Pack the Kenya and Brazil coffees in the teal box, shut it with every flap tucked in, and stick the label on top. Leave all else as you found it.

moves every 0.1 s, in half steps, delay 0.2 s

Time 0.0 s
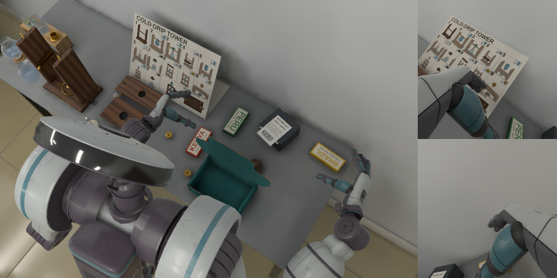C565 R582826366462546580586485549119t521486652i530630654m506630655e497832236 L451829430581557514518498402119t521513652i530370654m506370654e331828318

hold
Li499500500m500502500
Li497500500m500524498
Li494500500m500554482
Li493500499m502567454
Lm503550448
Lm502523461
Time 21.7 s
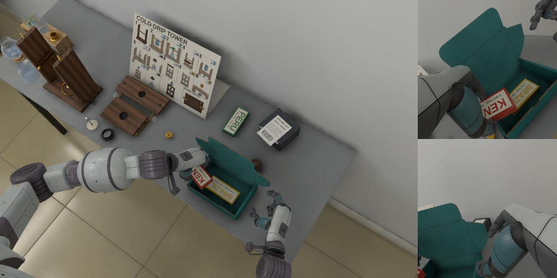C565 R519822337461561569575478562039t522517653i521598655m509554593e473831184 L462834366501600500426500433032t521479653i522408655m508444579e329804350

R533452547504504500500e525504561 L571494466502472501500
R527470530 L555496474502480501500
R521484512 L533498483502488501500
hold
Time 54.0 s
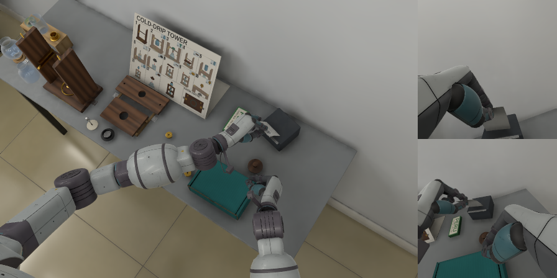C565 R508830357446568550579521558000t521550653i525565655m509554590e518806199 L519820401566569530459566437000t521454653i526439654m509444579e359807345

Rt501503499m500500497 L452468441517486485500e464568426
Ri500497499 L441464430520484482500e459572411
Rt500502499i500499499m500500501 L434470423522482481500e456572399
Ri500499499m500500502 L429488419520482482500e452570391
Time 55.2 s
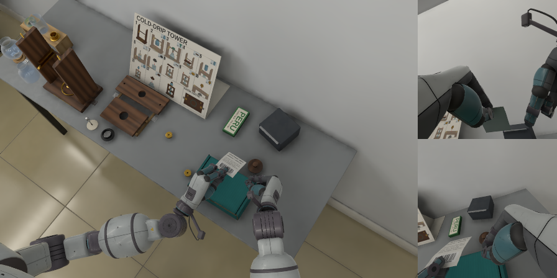C565 R508830357446568550579521558000t521547653i526563655m509554591e518806199 L480823359568536564495589455000t521454653i526439654m509444579e328836296

R479508511 L483552476494498504500
R462514520 L491548486486500509500
R447518526t500503499 L494538489480500512500
R435520530 L493526491480500514500
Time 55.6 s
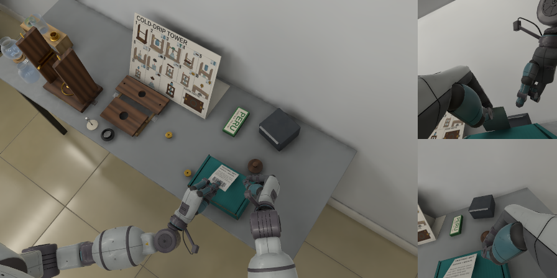C565 R506831358446568550579521558000t521547653i526563655m509554591e517807200 L475832353567539564494588453000t521454653i526439654m509444579e324837292

R432522531 L495520492482500512500
R442526527e465530529 L496512494488500508500
R460534519m500500499e474522518
R481532510e482514508
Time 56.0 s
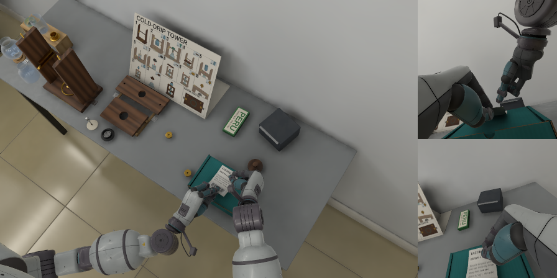C565 R491837365446568550579521558000t521547653i526563655m509554591e508816208 L474838351562553557486580441000t521454653i526439654m509444579e322838286

R492528503e487510501
R497518501e492506499
R500516500e494504498
R500510500e498502499
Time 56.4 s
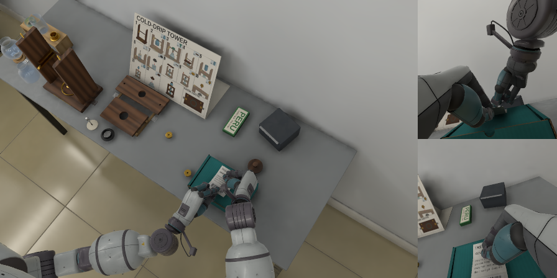C565 R488843366446568550579521558000t521547653i526563655m509554590e505819209 L474839351562554557486579441000t521454653i526439654m509444579e322838286

Rt500505498i500502500 Lt503489497i501505499
R500506500t500508498i500499500m500500499
Rt501509498i501497499m500500497
Rt501512497i501492497m500500496
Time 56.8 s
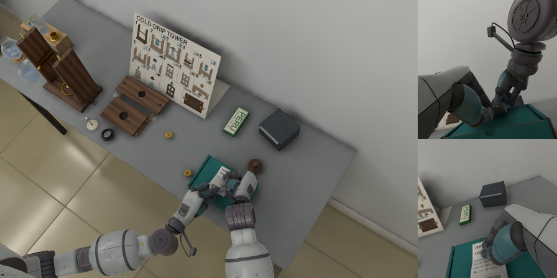C565 R489843366446568550579520558000t521547653i526562654m509554590e505819209 L474839351562554557486579441000t522453653i526437655m509444579e322838286

R498508499t502512496i501493497m500500496 Lt501496499i500504499
R497512501m500500496 L501496503t500501500i500501500
R498514499t501512497m500500496 L502494505i500500499
R498516499m500500496 L502492507t500501500i500499500
